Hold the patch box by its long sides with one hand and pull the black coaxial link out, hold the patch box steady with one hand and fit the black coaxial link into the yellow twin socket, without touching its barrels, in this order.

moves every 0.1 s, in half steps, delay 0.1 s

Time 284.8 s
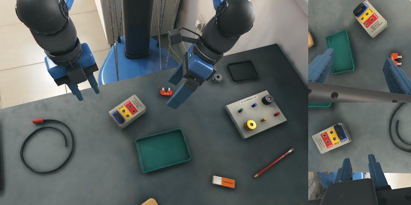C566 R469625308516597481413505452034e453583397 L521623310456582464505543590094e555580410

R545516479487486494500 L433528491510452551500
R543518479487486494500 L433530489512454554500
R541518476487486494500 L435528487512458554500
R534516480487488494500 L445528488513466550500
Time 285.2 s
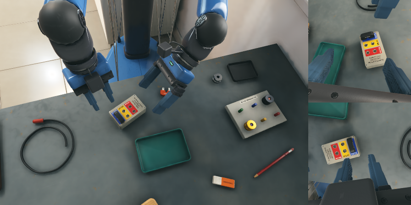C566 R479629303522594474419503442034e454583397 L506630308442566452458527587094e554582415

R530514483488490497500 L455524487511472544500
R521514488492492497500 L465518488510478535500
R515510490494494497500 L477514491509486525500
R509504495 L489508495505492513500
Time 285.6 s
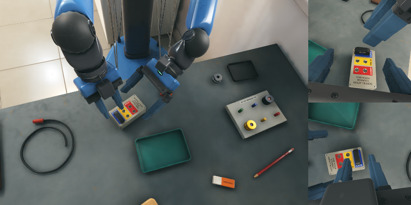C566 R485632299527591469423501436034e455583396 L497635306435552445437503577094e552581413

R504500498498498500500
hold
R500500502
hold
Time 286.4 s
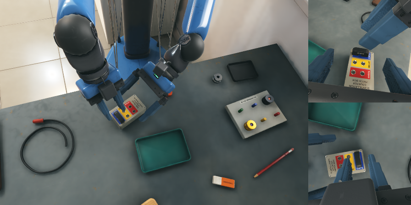C566 R486634299527591468424500435034e455583396 L494638305434550444435500576094e551580411

R506526503 L477536491
R506526503 L481530492500500502500
R506526501 L485520492
R506524499 L492510495
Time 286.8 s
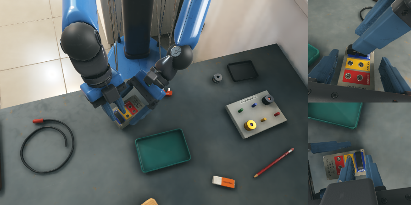C566 R487639300527591468424500435024e455583397 L489646304434549444435499576078e548578404

R506518499 L498502498500500498460
R504514498 L500498500500500498460
R502510498 L500498500500500500460
L500500500500500500490
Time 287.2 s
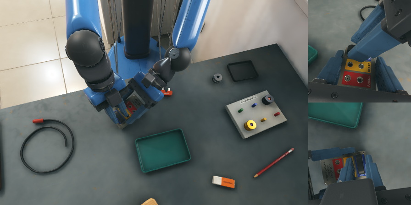C566 R488643299527591468424500435024e456582396 L489647303434550444435500576060e547577402

L500498500500502500490
L500498502500502500490
R500500500500500500476
hold
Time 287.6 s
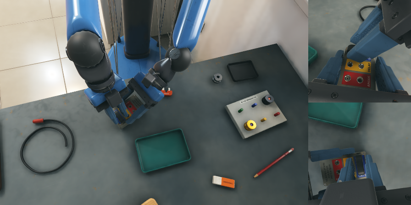C566 R488644299527591468424500435024e456582396 L489647303434550444436500577060e547577402

hold
hold
hold
hold
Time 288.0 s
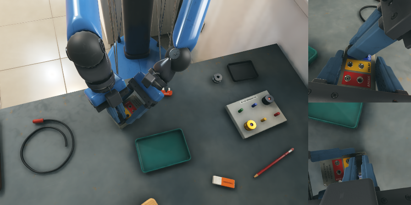C566 R488644299527591468424500435012e456582396 L489647303434550444436500576060e547577402

hold
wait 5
L502504500
R500498500 L502510500
R500494500 L502516502
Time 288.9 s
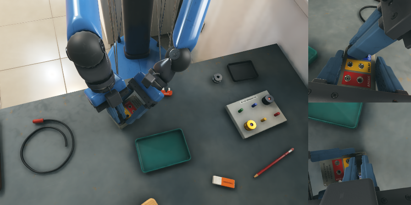C566 R488644299527591467424500435011e456582396 L488647303434550444436500577060e547577402

R500490500 L502520502500498500500
R500486500
R500480500
R500476500
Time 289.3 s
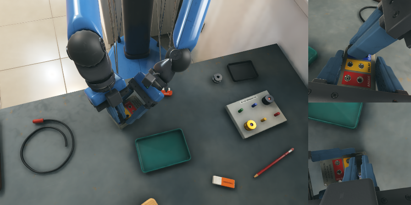C566 R488643299527590467424499435011e456582396 L488647303433549444436500577060e547576401

R502476502 L502518502
R506486505 L502514502
R509496505 L502512502
R513500508 L502510502
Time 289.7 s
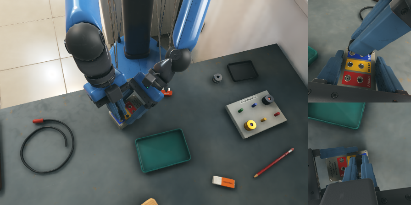C566 R489639300527591468424500435011e456583396 L488647303433549444435500576060e547576401

R517504512 L502508504
R515506512 L502506504
R513506509
hold
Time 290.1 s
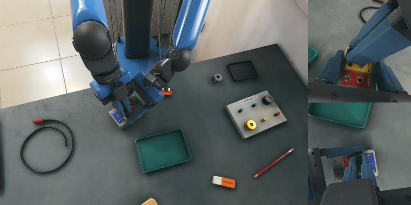C566 R492640302527591468424500435011e456583398 L489647303434549443435500576060e547577402

hold
R500500500 L502506502
hold
hold
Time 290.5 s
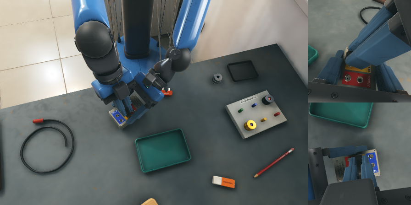C566 R493640303527591468424500435011e456583399 L489647303434549443435500576060e547577402

R500502500
R500504500
R500504500
R500504498
hold
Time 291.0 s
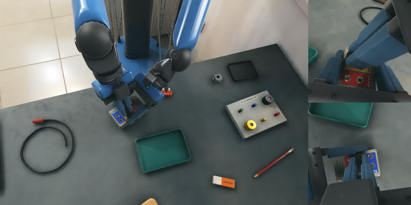C566 R493641303527591468424500435011e456583399 L489647303434549443435500576060e547577402

R502504498
R502506498
R500510498
R500516500
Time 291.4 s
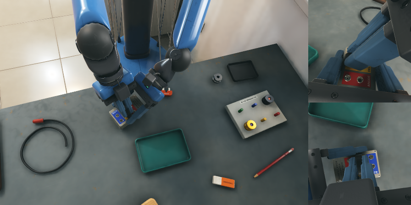C566 R493642303527591468424500435011e456583398 L489647303434549443435500576060e547577402

R498520500
R498524500
R498526500
R498522500
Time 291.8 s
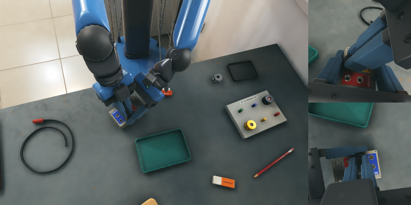C566 R493644303528590467424500435011e456583398 L489647303434549443435500576060e547576401

hold
R498512500
R498506500
R498500500
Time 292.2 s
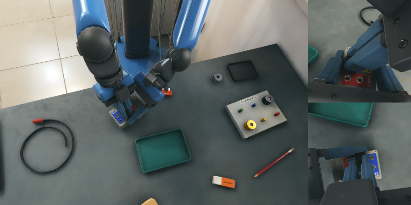C566 R493644303528590467424500435011e456583398 L489647303434549443435500576060e547576401

R498496500
hold
R500494500
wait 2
R500498500 L500502502
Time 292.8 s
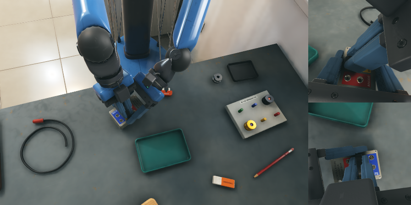C566 R493644303527591468424500435011e456583398 L489647303434549443435500576060e547577402

R500500500500500500513 L500500502500500498520
hold
hold
L500498500
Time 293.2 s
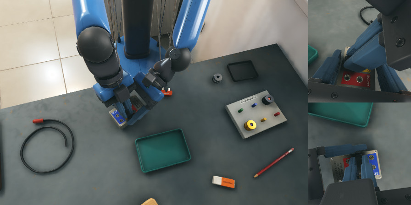C566 R493644303528591468424500435012e456583398 L489647303434549443435500576075e547577402

hold
hold
R500498502 L502498502
R495488506 L511490509
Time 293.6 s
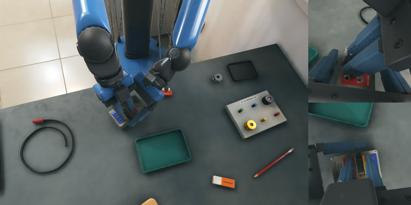C566 R493644303527591468424500435024e456583398 L489647303434550443435500576080e547577402

R491474509 L522482519
R487460513 L533472530
R483448510 L538460534
R480444500 L537450532
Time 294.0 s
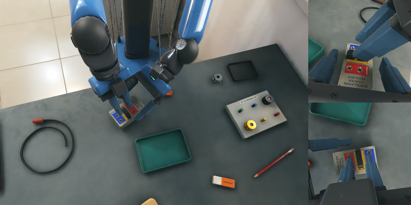C566 R491637304527591468424500435024e455583401 L494642308434550444435500576080e550580410

R479448492 L531446528
R479458486 L526454521
R484468484 L518464516
R491482491 L511478509
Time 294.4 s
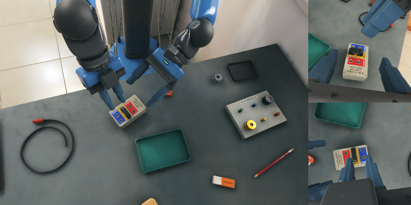C566 R486626303527591468424500435024e455583400 L501631314434550443435501576080e555583422

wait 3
R500500500
hold
hold
L498502498
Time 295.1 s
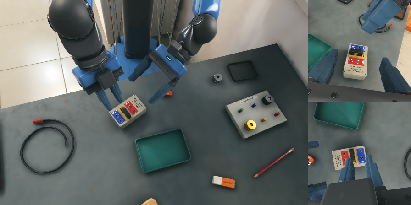C566 R486625302527591468424500435024e455583399 L502629314434550443435500576080e555583425

hold
L500500500
hold
hold
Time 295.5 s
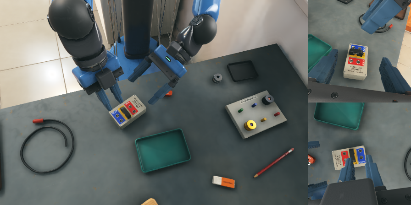C566 R486625302527591468424500435024e455583399 L502629314434550443435500576080e555583424

hold
hold
hold
hold
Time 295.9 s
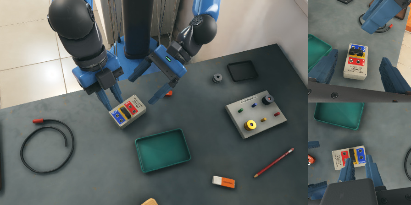C566 R486625302527591468424500435024e455583399 L502629314434550443435500576080e555583424

hold
hold
hold
hold
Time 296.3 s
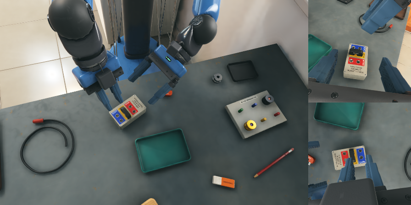C566 R486625302527591468424500435024e455583399 L502629314434550443435500576080e555583424

done
